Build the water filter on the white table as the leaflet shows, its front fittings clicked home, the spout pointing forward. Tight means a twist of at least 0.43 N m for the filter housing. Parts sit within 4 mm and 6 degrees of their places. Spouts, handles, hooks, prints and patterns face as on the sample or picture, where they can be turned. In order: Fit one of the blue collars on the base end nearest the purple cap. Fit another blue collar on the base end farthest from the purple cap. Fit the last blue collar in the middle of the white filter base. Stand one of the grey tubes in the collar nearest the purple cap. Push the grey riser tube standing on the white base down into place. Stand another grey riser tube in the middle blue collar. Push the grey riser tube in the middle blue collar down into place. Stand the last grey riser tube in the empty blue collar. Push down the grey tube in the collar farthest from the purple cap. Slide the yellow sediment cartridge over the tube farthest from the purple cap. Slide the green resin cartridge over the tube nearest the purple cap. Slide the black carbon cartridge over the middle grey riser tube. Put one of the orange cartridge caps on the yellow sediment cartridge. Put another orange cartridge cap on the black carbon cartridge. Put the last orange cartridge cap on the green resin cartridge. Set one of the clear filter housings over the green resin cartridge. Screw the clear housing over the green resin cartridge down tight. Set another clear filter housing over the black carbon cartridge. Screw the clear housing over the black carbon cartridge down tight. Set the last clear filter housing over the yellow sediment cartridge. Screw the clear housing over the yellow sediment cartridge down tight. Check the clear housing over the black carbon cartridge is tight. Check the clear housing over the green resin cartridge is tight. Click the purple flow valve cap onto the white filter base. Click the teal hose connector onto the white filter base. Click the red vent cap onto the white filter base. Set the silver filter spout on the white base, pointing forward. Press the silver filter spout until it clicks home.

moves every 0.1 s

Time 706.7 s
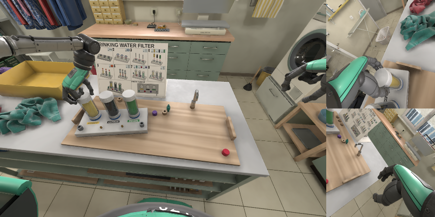C547 R607568326500600500461500592044t515517624i524576625m507576626r490540566l479539560e628533223 L410591352500600501571500570057t516490625i524418625m507418626r490460566l479461560e400522294 E507545

Lt499496500i500505500m500505500
Li500505500m500505500
Lt500497500i500502500m500502500
Lt501488499i499505500m500505499r500500498l500500498
Lt501479497i499508499m499509497r500500497
Lt501478496i499510498m499510497l501500497
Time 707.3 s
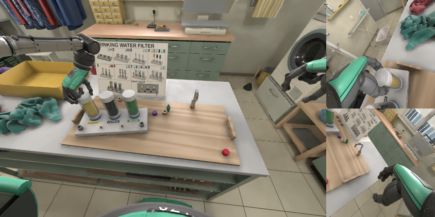C547 R607568326500600500461500592044t515517624i524576625m507576626r490540566l479539560e628533223 L410591352500600501571500570051t515487625i524421626m506421625r490460564l479461558e400522294 E507545

Lt501477496i499512498m500512497r500500497
Li499513498m500513497r500500497l501499497
hold
Lr500500497l500500498
Lm500512497l500500498
Lt501483498i499509499m500509498
